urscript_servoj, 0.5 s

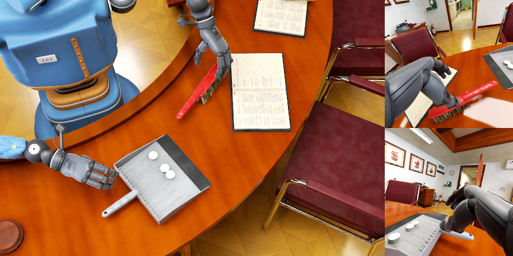R joints 97 31 -92 96 7 -15 106, 663 49 143, 23 73 -65, 74 30 60, 44, tips 17 16 124, 26 77 124, 6 77 124, -15 78 121. L joints 74 121 -53 137 82 -50 75, 420 453 169, 22 -31 -92, -80 -60 1, 66, tips 17 -5 124, 27 -87 125, 6 -88 125, -16 -88 121. Torso joints 189. Camera 1279 114 1495, -44 14 -89, 32 95 -1
servoj([1.6847, 0.5422, -1.6088, 1.6763, 0.1308, -0.2668, 1.8467]) # right
rq_move(138) # right
set_thumb([0.017, 0.016, 0.124]) # right
set_index([0.026, 0.077, 0.124]) # right
set_middle([0.006, 0.077, 0.124]) # right
set_ring([-0.015, 0.078, 0.121]) # right
servoj([1.2865, 2.1170, -0.9322, 2.3949, 1.4347, -0.8802, 1.3017]) # left
rq_move(79) # left
set_thumb([0.017, -0.005, 0.124]) # left
set_index([0.027, -0.087, 0.125]) # left
set_middle([0.006, -0.088, 0.125]) # left
set_ring([-0.016, -0.088, 0.121]) # left
set_torso([0.189])

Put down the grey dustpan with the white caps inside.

halt
